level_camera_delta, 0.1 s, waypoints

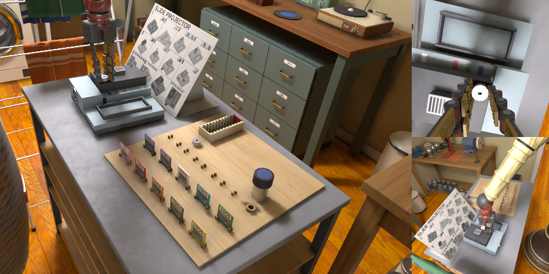R -284 543 1070, 1 100 -1, -67 0 -74, 25. Base. Camera 671, 6 58 81, 100 -10 0

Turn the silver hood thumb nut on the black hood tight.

R499499500501502500511 B500500500
